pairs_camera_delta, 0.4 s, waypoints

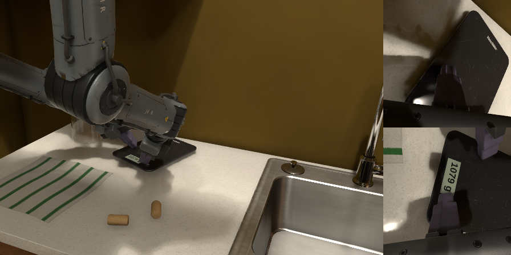R -131 88 1023, -34 59 73, 27 -68 68, 0. L -183 46 1121, 45 59 67, 89 -30 -34, 0. Camera 506, 4 -93 -37

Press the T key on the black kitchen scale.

R: position x=+2 y=-14 z=-9 rotation rx=-0.1 ry=+0.1 rz=+0.0 grip=+40 | L: position x=-1 y=+4 z=+1 rotation rx=-0.1 ry=-0.1 rz=+0.2
